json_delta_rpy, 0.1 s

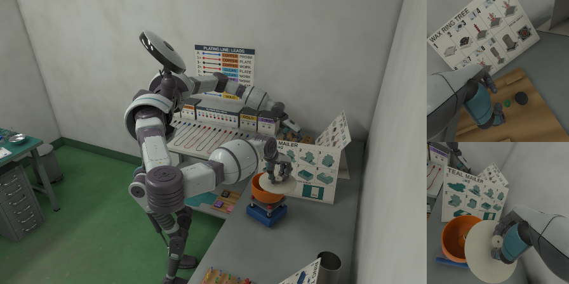R 604 -252 294, 1 0 -100, 78 62 0, 29, tips 21 32 153, 34 82 154, 9 82 154. L 774 494 52, 0 0 -100, -97 26 0, 15, tips 24 -33 133, 26 -83 135, 9 -54 93. Base. Camera 460 -1360 1127, -11 86 -51, 99 11 -3

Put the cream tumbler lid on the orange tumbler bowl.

{"right": {"position": {"x": -0.9, "y": 7.3, "z": 2.0}, "grip": 0.12}}
